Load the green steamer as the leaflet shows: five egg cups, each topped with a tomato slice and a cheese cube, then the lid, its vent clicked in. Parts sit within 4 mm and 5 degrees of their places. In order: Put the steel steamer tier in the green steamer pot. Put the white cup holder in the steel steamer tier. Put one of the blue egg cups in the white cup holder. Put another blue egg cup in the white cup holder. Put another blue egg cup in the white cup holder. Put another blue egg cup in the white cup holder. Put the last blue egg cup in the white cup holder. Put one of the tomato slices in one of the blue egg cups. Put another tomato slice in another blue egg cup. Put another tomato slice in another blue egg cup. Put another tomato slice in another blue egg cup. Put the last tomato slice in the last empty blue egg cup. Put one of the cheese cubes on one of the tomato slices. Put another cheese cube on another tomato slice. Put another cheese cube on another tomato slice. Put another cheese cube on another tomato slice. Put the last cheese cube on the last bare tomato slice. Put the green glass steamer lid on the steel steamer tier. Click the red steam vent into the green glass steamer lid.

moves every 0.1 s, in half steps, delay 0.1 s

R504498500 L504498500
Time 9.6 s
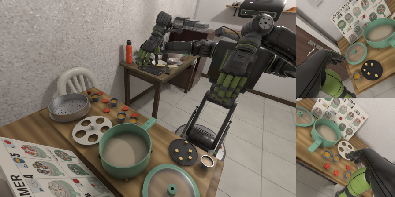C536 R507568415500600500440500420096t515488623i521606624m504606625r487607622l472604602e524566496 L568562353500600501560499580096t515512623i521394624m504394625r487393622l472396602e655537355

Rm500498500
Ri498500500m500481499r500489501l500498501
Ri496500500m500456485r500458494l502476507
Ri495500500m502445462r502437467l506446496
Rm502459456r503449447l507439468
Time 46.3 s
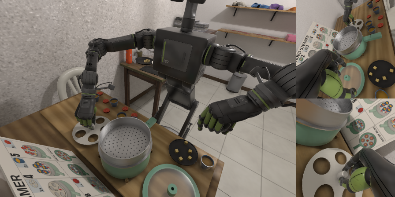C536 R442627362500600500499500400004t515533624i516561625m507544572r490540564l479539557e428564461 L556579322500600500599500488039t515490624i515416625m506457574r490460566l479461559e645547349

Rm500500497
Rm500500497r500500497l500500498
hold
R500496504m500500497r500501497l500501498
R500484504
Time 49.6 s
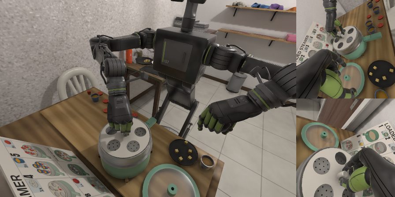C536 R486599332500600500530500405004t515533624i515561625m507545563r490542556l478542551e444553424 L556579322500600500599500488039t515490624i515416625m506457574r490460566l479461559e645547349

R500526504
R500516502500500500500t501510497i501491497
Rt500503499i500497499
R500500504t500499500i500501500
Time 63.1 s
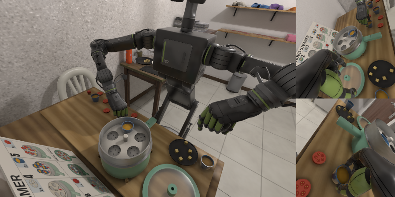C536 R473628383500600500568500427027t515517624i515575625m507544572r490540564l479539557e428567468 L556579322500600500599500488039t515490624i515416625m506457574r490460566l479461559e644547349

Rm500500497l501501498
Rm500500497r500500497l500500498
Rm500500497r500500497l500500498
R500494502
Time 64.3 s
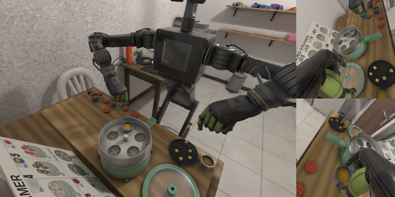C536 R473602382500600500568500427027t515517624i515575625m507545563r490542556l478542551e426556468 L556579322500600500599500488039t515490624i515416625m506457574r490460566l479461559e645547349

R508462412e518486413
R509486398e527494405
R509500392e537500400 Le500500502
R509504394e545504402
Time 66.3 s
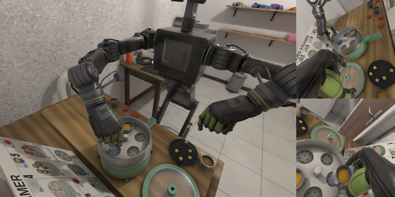C536 R478597321500600500568500427027t515517624i515575625m507545563r490542556l478542551e457553412 L556579322500600500599500488039t515490624i515416625m506457574r490460566l479461559e645547349

R500540504
R500534504
R500524504
R502516504t501509499i501491499
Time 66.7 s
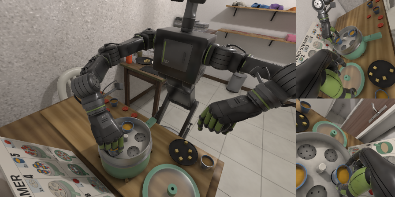C536 R478606321500600500568500427027t515517624i515575625m507545563r490542556l478542551e458558412 L556579322500600500599500488039t515490624i515416625m506457574r490460566l479461559e645547349

Rt500503500i500497500
Rt500499500i500501500
Rt500497500i500503500
Rt500495500i500505500
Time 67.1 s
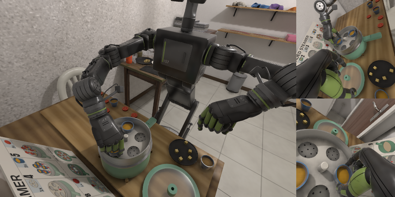C536 R478608321500600500568500427029t515516624i515576625m507545563r490542556l478542551e458559412 L556579322500600500599500488039t515490624i515416625m506457574r490460566l479461559e645547349

Rt500495500i500506500m500499505r500500503l501498502
Rt500497500i500504500m500498507r500499504l501497503
Rt500499500m500498508r500498507l500498506
Rm500500506r500500504
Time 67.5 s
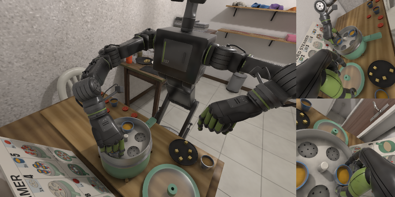C536 R478608321500600500568500427036t515511624i515582625m507543567r490542558l479540553e458559412 L556579322500600500599500488039t515490624i515416625m506457574r490460566l479461559e645547349

Rm500501504r500500504l500500503
Rt500501500m500501503r500500502l501500502
Rr500500502
Rr500500502l500500502
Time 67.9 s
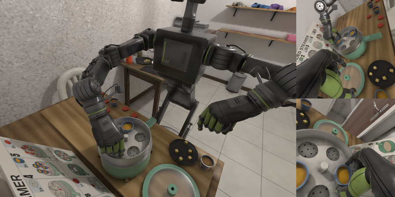C536 R478608321500600500568500427036t515511624i515582625m507543574r490541564l479539558e458559412 L556579322500600500599500488039t515490624i515416625m506457574r490460566l479461559e645547349

R500496502r500499501l500500501
R500482502r500499501
R500464508
R495448528e469474523
R487446553500502500500t500499500e444474545
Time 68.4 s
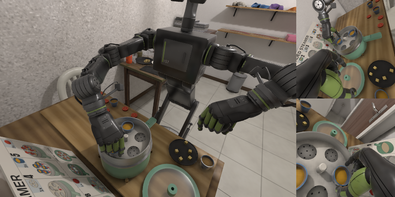C536 R478605321500600500568500427036t515512624i515582625m507543574r490540566l479539559e457557412 L556579322500600500599500488039t515490624i515416625m506457574r490460566l479461559e645547349

R480464581500506498500e425484570
R477486599500506498500i500501500
R477498607500506498500
R479500607500506498500t500499500
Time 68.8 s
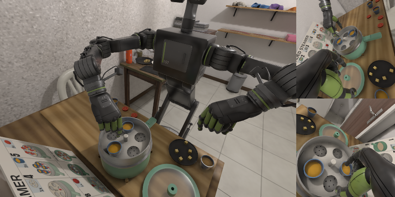C536 R474597336500600499566500424036t515511624i515582625m507543574r490540566l479539559e442554427 L556579322500600500599500488039t515490624i515416625m506457574r490460566l479461559e644547349

R479502607502506500500i500501500
R479500605502506500500e459498594
R477502605502506498500e465494600
R477508605502506498500
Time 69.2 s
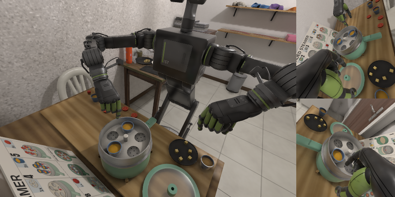C536 R469597360499600499562500421038t515511624i515583625m507543574r490540566l479539559e430554450 L556579322500600500599500488039t515490624i515416625m506457574r490460566l479461559e645547349

R477518607502506500500
R477524605500506500500
R477530603502506498500
R479532599502506498500
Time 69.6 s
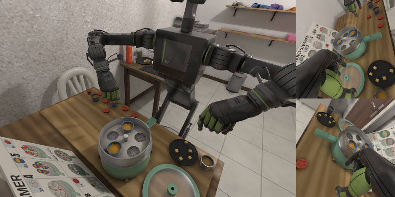C536 R465601382500600499558499418038t515510624i515583625m507543574r490540566l479539559e426555473 L556579322500600500599500488039t515490624i515416625m506457574r490460566l479461559e645547349

R479532599500506500500
R479534597500506500500
R482542589502506500500
R484548575502506500500
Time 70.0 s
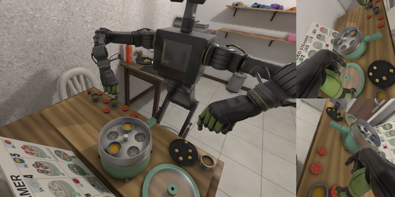C536 R460608404500600499553499415038t515510624i515583625m507543574r490540566l479539559e429555497 L556579322500600500599500488039t515490624i515416625m506457574r490460566l479461559e644547349

R490544546500506500500
R497534516
R500520502
hold
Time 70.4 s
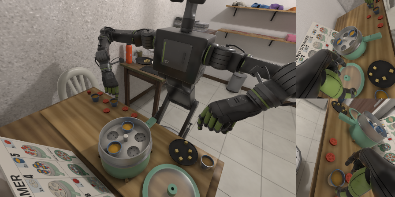C536 R458618415500600499550499413038t515510624i515583625m507543574r490540566l479539559e433555508 L556579322500600500599500488039t515490624i515416625m506457574r490460566l479461559e644547349

hold
hold
R498508500
R496520500502500500500
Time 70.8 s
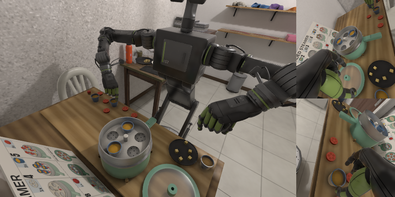C536 R458619414500600499550500414038t515510624i515583625m507543574r490540566l479539559e433556507 L556579322500600500599500488039t515490624i515416625m506457574r490460566l479461559e644547349

R496528500
R498530500
R500528500
R500520502
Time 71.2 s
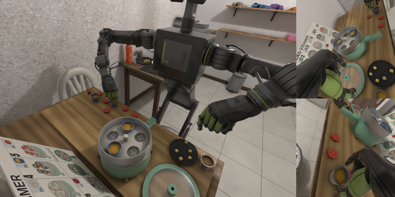C536 R457625414500600501550500414038t515510624i515583625m507543574r490540566l479539559e432557506 L556579322500600500599500488039t515490624i515416625m506457574r490460566l479461559e644547349

R500510502
hold
hold
Rt500505500i500495500
hold
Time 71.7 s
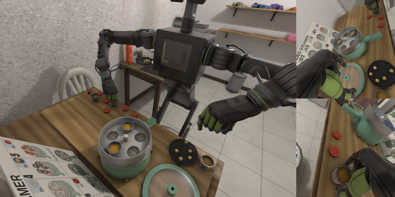C536 R457628414500600500550500414038t515510624i515583625m507543574r490540566l479539559e432558505 L556579322500600500599500488039t515490624i515416625m506457574r490460566l479461559e644547349

Rt500505500i500495500
Rt500504500i500495500
Rt500503500i500495500
Rt500503500i500499500
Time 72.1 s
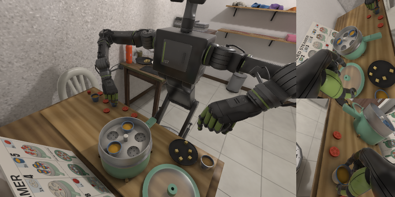C536 R457628414500600500550500414029t515516624i515577625m507543574r490540566l479539559e432558505 L556579322500600500599500488039t515490624i515416625m506457574r490460566l479461559e644547349

Rt501502500i501498500
Rt501506499i501493499m500500498r500500499l500500499
Rt501510498i501488498m500500497r500500497l501500497
Rt501510498i501488498m500500497
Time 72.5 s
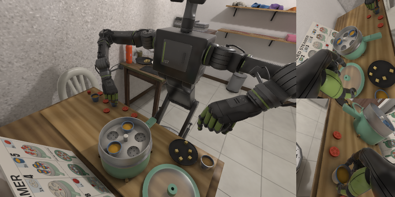C536 R457628414500600500550500414027t515517624i515576625m507544573r490540565l479539559e432558505 L556579322500600500599500488039t515490624i515416625m506457574r490460566l479461559e644547349

Rt500512498i501488498m500500497r500500497l501501497
Rm500500497r500500497l501500497
Rm500500497l500500498
Rm500500497r500500497l500500498
hold
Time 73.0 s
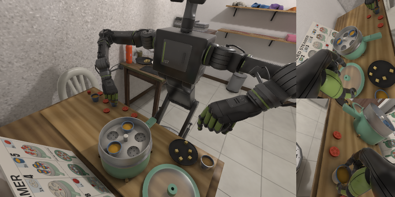C536 R457628414500600500550500413026t515518624i515575625m507544568r491540560l479539554e432558505 L556579322500600500599500488039t515490624i515416625m506457574r490460566l479461559e644547349

Rt501511499m500500497r500501497l500501498
hold
Rm500500497l500501498
R502498500m500501498r499501499
hold
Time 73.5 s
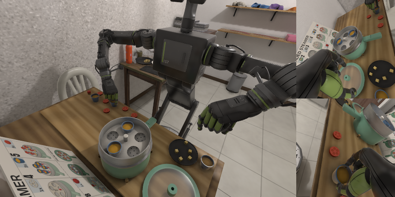C536 R457628414500600500550500413027t515518624i515575625m507544564r491541557l479541552e432558505 L556579322500600500599500488039t515490624i515416625m506457574r490460566l479461559e644547349

hold
Rm500501499r500501499l500501499
hold
R500490502e500492502
R500474502e500486502
R500452500
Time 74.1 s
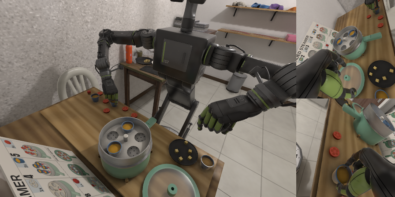C536 R457627414500600500550500414027t515518624i515575625m507545563r490542556l478542550e432558505 L556579322500600500599500488039t515490624i515416625m506457574r490460566l479461559e644547349

R502426500
R511414487500502498500
R524420463500504498500
R537434440500504500500
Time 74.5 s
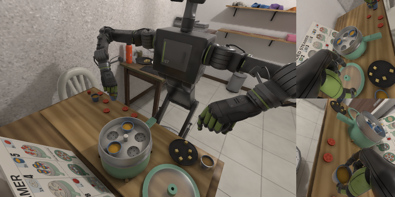C536 R457613412500600500550500413027t515518624i515575625m507545563r490542556l478542550e432554506 L556579322500600500599500488039t515490624i515416625m506457574r490460566l479461559e644547349

R544450426500506500500
R546458418500506500500e477496403
R546462418500506500500e485492395
R548462420500506500500e493492394
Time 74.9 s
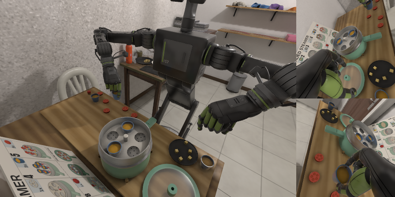C536 R466601396500600500546500411027t515518624i515575625m507545563r490542556l478542550e427554488 L556579322500600500599500488039t515490624i515416625m506457574r490460566l479461559e644547349

R548462422498506500500e501486396
R548468420498508500500
R550474418498508500500
R550484416498508500500
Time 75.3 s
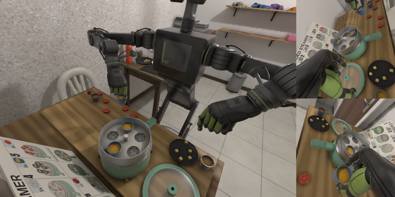C536 R477594378501600501541500409027t515518624i515575625m507545563r490542556l478542550e426552464 L556579322500600500599500488039t515490624i515416625m506457574r490460566l479461559e644547349

R550496414498508500500
R550502416498508500500
R550504416498508500500e545496408
R548506416498508502500e550496412
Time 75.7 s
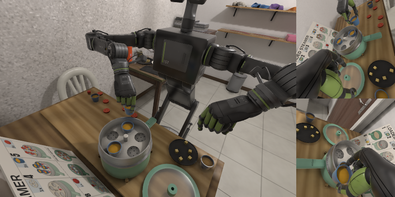C536 R488592358501600500536500407027t515518624i515575625m507545563r490542556l478542550e433551442 L556579322500600500599500488039t515490624i515416625m506457574r490460566l479461559e644547349

R546506418498508502500e554496419
R539506434498506500500
R526500455498504500500
R513498479
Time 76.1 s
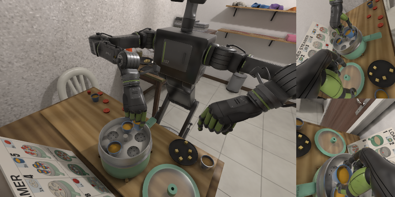C536 R498594340500600501530501405027t515518624i515575625m507545563r490542556l478542550e444550425 L556579321500600500599500488039t515490624i515416625m506457574r490460566l479461559e645547349

R504498494498502500500
hold
hold
hold
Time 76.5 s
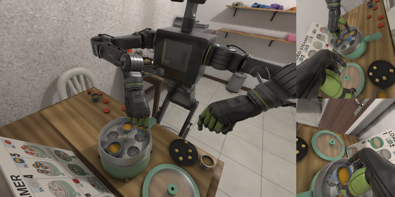C536 R500594337500600500529500404027t515518624i515575625m507545563r490542556l478542550e446550422 L556579322500600500599500488039t515490624i515416625m506457574r490460566l479461559e644547349

hold
hold
R498498504
hold
hold
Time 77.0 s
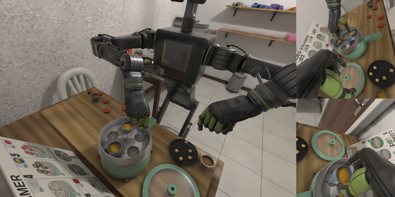C536 R500594337500600500529500404027t515518624i515575625m507545563r490542556l478542550e446550422 L556579322500600500599500488039t515490624i515416625m506457574r490460566l479461559e645547349

hold
R500514502
R500532502
R500546504
R498550504
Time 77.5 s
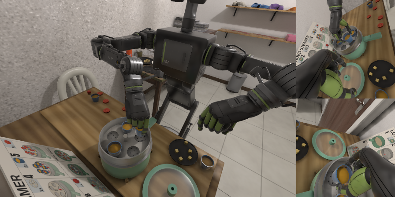C536 R500598337500600500529500404027t515518624i515575625m507545563r490542556l478542550e446552422 L556579322500600500599500488039t515490624i515416625m506457574r490460566l479461559e645547349

R498540502
R500524502t501509499i501491499
R502512504t500503500i500497500
R500502504t500499500i500501500
